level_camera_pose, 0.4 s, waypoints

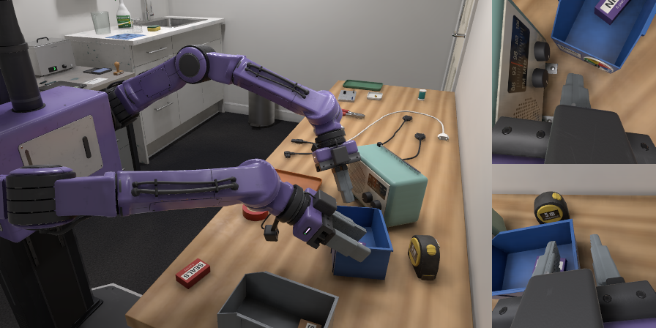R 193 435 515, 85 50 -12, -14 0 -99, 44. L 227 470 715, 25 82 -52, -97 20 -15, 0. Camera 520, -1 47 88, 100 1 0
R548609379585550488486500401044 L557618429525582448403520485000

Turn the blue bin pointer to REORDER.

R549610379585550487485500401000 L557623426525582448403520485000
